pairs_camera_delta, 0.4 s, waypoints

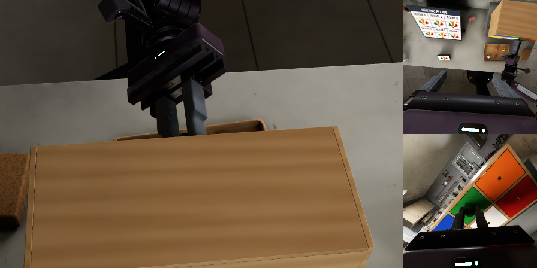R -18 5 678, 12 79 -60, -75 46 46, 24. L 246 -254 546, -4 61 79, -99 7 -10, 110. Camera 754, 4 -61 -79

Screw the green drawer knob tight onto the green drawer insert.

R: position x=+1 y=+2 z=-2 rotation rx=+6.0 ry=+41.1 rz=-30.8 grip=-3 | L: position x=+0 y=+1 z=+0
